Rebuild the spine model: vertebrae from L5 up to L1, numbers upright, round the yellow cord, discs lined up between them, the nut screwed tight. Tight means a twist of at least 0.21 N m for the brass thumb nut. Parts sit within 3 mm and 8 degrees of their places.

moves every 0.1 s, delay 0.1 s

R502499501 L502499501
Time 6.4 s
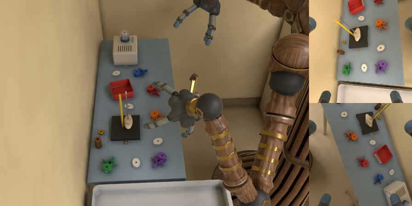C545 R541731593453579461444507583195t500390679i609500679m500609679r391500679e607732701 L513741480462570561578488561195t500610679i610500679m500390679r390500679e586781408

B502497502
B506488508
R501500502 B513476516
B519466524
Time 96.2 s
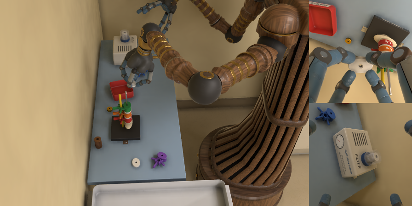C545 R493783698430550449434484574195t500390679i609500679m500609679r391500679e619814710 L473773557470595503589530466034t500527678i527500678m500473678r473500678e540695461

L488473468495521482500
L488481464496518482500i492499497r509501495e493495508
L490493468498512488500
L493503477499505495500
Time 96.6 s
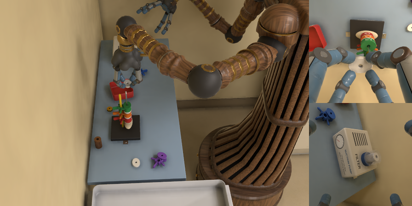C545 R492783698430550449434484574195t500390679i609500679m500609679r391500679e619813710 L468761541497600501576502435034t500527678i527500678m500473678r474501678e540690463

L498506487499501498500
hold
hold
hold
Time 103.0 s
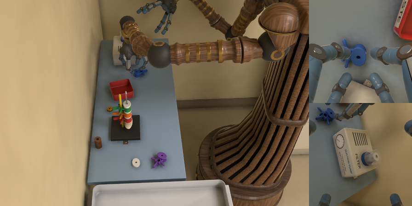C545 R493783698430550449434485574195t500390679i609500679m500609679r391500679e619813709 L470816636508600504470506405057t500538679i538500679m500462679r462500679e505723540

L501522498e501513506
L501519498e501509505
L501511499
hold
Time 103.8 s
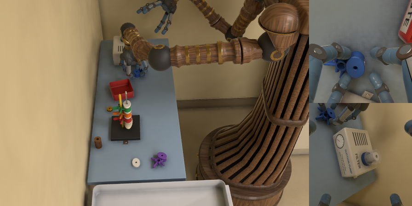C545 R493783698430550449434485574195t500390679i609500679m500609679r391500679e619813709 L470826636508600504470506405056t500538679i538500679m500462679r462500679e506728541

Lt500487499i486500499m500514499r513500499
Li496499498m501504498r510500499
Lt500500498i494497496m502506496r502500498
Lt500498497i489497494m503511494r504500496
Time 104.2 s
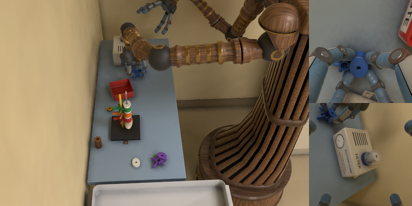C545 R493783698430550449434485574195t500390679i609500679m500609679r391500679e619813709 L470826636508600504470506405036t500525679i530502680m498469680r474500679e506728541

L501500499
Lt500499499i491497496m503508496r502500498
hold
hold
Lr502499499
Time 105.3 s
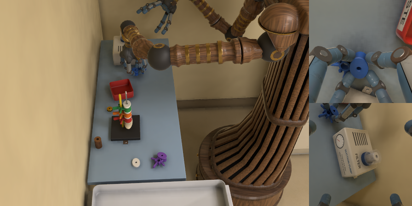C545 R493783698430550449434485574195t500390679i609500679m500609679r391500679e619813709 L470823636507600504470506405036t500526677i529503679m497470679r474500677e506726540

L501464473505484508500t500498499m504508497r503500499e502473455
Re499499502 L502467471508477511500t500497499i490497496m504509497r504500499e505476449
L502471471509474512500i489497495m504510496r505500498e508481450
L502474472510473512500t500497499m504511496e511485452
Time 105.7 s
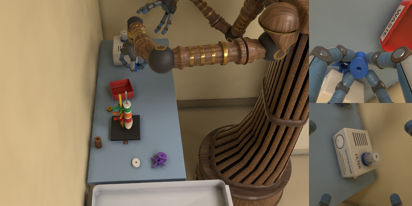C545 R493783698430550449434484574195t500390679i609500679m500609679r391500679e619813709 L469806625489599513497512401036t500526677i529503679m497470679r474500677e507714521

L501474473512473512500e513490454
L502476472513474511500e515495456
L502476471513474509500
L502476470514474508500
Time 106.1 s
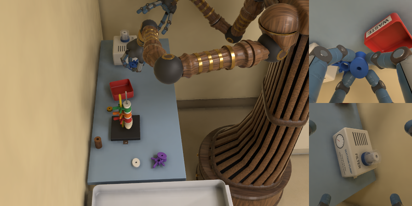C545 R493783698430550449434485574195t500390679i609500679m500609679r391500679e619813710 L469795613465591521532532411035t500526677i529503679m498470679r474501677e512709500

L501475469514473506500
L501476468514473504500
Re499498501 L500477467514473502500r505499498e518511470
L500477466514473500500t500496498e518511472
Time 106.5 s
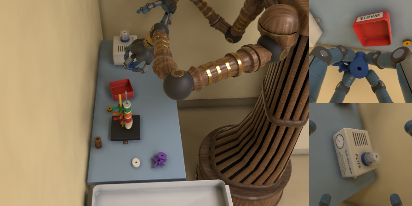C545 R493783698430550449434485574195t500390679i609500679m500609679r391500679e619814710 L469784599449583522560553440035t500526677i529503679m498471679r474501677e521713483

L500476465513472497500e516508477
L500477464512472494500e514506482
L499478465510473491500e511502486
L499480466509473488500e508499490
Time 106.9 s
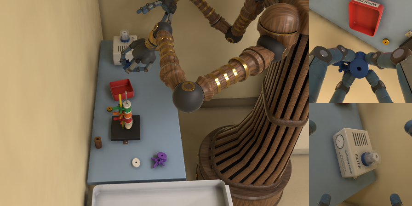C545 R493783698430550449434484574195t500390679i609500679m500609679r391500679e619813709 L468773583446583516581556482035t500526677i529503679m498470679r474500677e529716472

L499481466508473486500e506496493
L499481466507473485500e504493495
L498482465505473485500e502492497
Re499499502 L498485466504473484500e501493499
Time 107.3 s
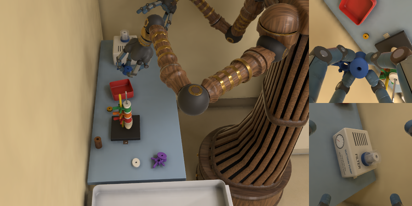C545 R493783698430550449434484574195t500390679i609500679m500609679r391500679e619813710 L468765568459591507589538524035t500526677i529503679m498470679r474500677e533714467

Re499498500 L498486465504473484500e501492499
L498488464503473484500e502493498
L498490460502476485500e503494497
Re499498501 L498493457502479486500e507496493
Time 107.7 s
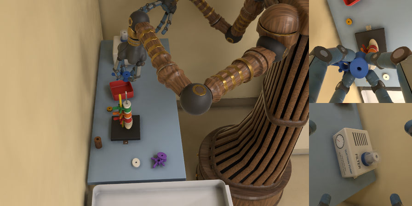C545 R493783698430550449434484574195t500390679i609500679m500609679r391500679e619813710 L468760551480598500578515561035t500526677i529503679m498470679r474500677e535711464

L500499462501486491500
L500503471500493496500
L501502485
L501500496
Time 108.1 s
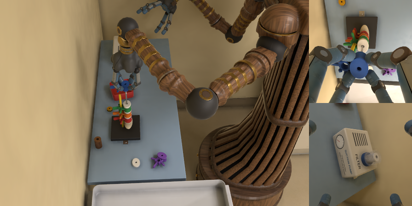C545 R493783698430550449434484574195t500390679i609500679m500609679r391500679e619813710 L467760536492600500566505575035t500525677i529503679m498470679r474500677e539712460

L501499501
hold
hold
L502503501499499502500
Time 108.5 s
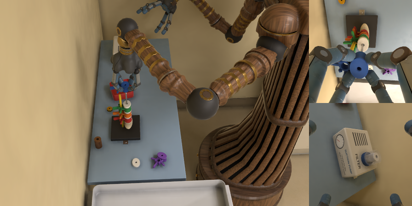C545 R493783698430550449434484574195t500390679i609500679m500609679r391500679e619813710 L467760536492600499567506574035t500526677i529503679m498470679r474500677e540712459

L502508502499498504500
L502510502
L501510501500500502500
L501512500
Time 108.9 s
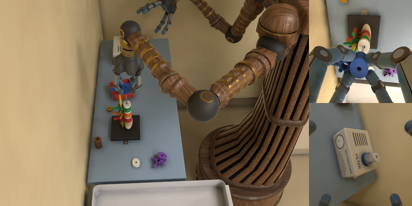C545 R493783698430550449434484574195t500390679i609500679m500609679r391500679e619813710 L467764537488599498565509575035t500526677i529503679m498470679r474500677e540713459

L501515500e501506499
L501519500
L501523500
L502525500
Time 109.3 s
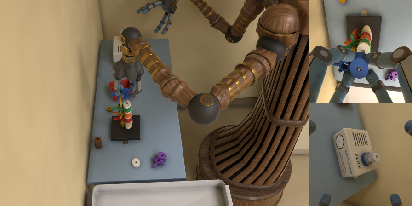C545 R493783698430550449434484574195t500390679i609500679m500609679r391500679e619813710 L467770537488599498565510575035t500525677i529503679m498470679r474500677e541717458

L502524500
L501519500
L501513501500500500500t500497499i490497496m503510496r503500499e499507502
L502506501t500499499i496499498m501504498r501500499e499500501
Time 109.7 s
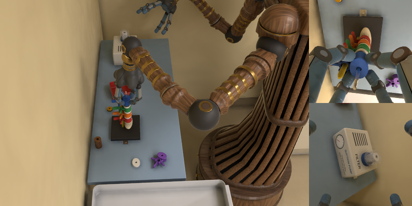C545 R493783698430550449434484574195t500390679i609500679m500609679r391500679e619813710 L467782537488599498565509575035t500526677i529503679m498470679r474500677e542724458

Lt500501500i501500500m500499500r499500500e499501501
L504499500t500501500i501500500
L505499500t500502500i502500500m500498500r498500500
L505498500t500503500i502500500m500498500r497500500
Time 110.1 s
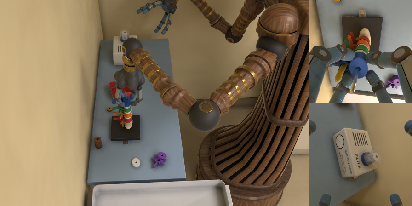C545 R493783698430550449434484574195t500390679i609500679m500609679r391500679e619813710 L468783537488599498565510575038t500527677i531503679m498468680r473500677e542724458

L506497501t500505500i504500499m500496499r495500500
Lt500510501i509499499m500492499r490500501
Lt500510501i508498498m501493498r490500501
L502499500t500507501i505498499
